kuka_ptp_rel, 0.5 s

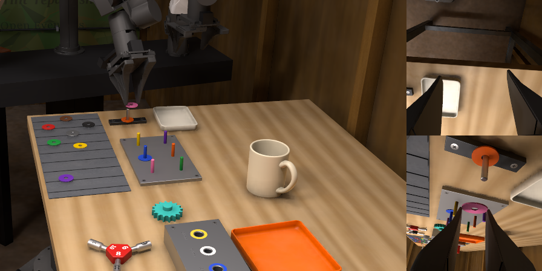R joints 45 29 92 29 116 33, 434 -1 891, 63 1 -78, -7 100 -4, 28. L joints 18 7 100 73 90 18, 308 207 963, 0 1 -100, -1 100 1, 75. Camera 1799 -567 1493, -79 44 -42, 46 89 7

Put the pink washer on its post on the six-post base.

R: PTP_REL {A1 -10.78, A2 9.83, A3 -12.70, A4 -8.02, A5 -8.57, A6 -18.07}
R: GRIP(25.1)
